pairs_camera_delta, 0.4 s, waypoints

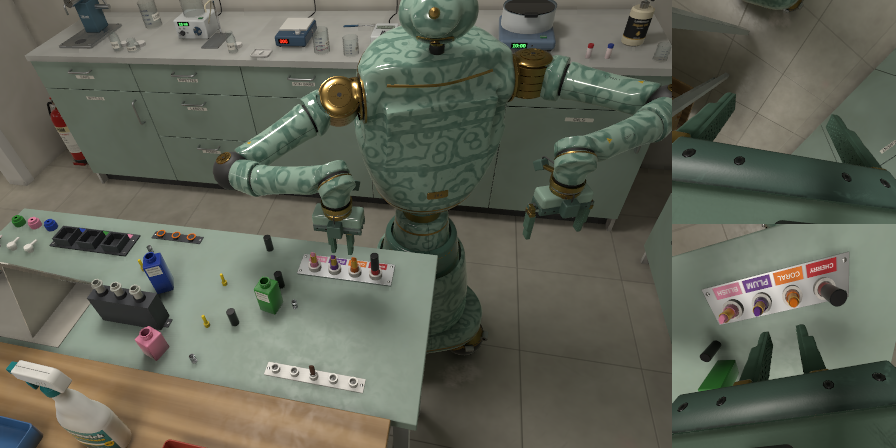R 15 58 1141, 9 71 69, 97 10 -23, 30. L 503 12 1103, 9 72 69, 99 -15 2, 110. Base. Camera 952, -9 -72 -69

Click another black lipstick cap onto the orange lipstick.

R: position x=-158 y=+46 z=+36 rotation rx=-1.0 ry=-9.7 rz=-9.2 grip=+5 | L: position x=+0 y=+0 z=+0 | base forward=+0 left=+0 turn_left=+0.0
